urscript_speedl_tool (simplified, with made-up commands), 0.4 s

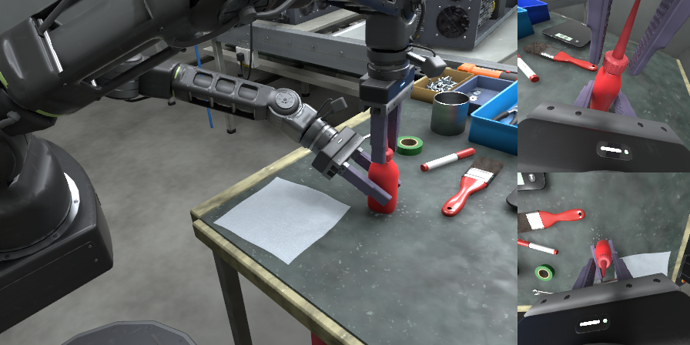R 182 405 662, 0 100 0, -63 0 -78, 38. L 191 492 656, 70 50 -50, -58 0 -81, 41. Camera 538, -6 54 84, 99 12 0

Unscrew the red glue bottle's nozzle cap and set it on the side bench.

right: speedl(in_tool([-0.002, 0.001, 0.002, 0.00, 0.00, 2.06]), a=5)
right: rq_move(167)
left: speedl(in_tool([0.000, 0.000, 0.000, 0.00, 0.00, 0.00]), a=5)
left: rq_move(168)
